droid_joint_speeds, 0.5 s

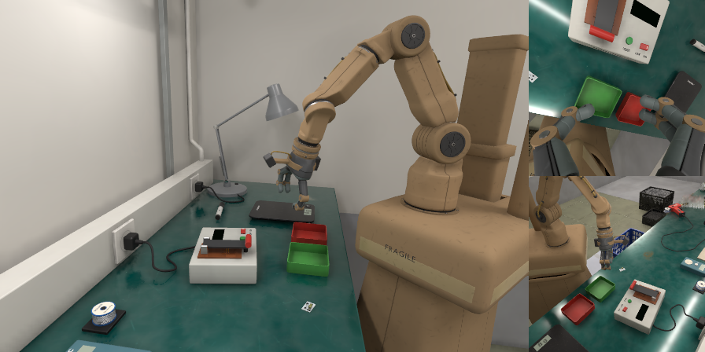R joints 31 21 118 -38 38 86, 296 -212 174, 2 -32 -95, -25 -92 30, 52, tips 0 -33 110, 10 33 111, -10 33 111. Torso joints 437. Camera 779 336 422, -58 -78 -25, -81 59 3

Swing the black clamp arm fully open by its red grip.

[-0.03, 0.32, 0.02, -0.51, -0.55, 1.32, 0.51, 0.000, 0.000, 0.000, 0.000, 0.000, 0.000, 0.000, 0.000, 0.000, 0.000]
